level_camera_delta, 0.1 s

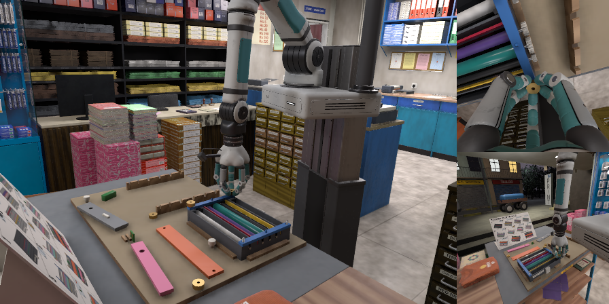R 20 407 989, 0 100 0, 56 0 83, 22, tips 0 -18 147, 17 -5 147, 12 16 147, -11 15 146, -17 -6 146. Base. Camera 485, 1 27 96, 100 -2 0

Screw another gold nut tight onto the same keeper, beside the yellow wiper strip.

R501498500500482500501t500500500i501500500m501500500r500501500l500500500 B500500500
